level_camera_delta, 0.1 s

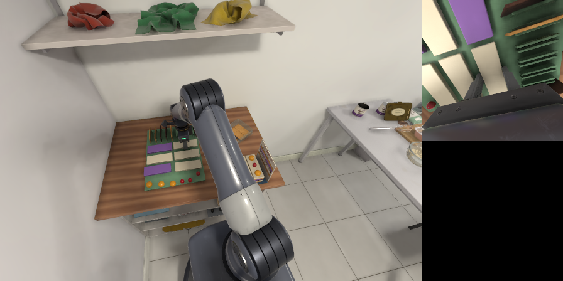R -136 720 585, 0 100 1, -19 -1 98, 45. Base. Head -16 50. Camera 741, 0 77 64, 100 0 0

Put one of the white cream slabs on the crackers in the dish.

R501479501500500500499 B500500500 E500500
